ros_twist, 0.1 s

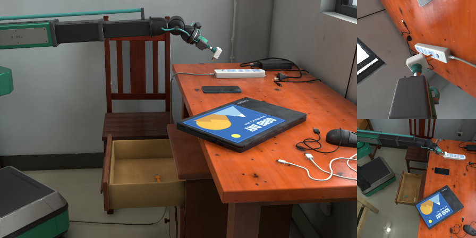R 686 -737 440, 58 -61 -54, -21 53 -82, 0. Camera -792 -1721 819, 73 58 -36, 63 -78 2

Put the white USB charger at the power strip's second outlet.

twist: {linear: {x: 0.230, y: -0.041, z: -0.011}, angular: {x: -0.30, y: -0.24, z: 0.07}}
gripper: {position: 0.000}
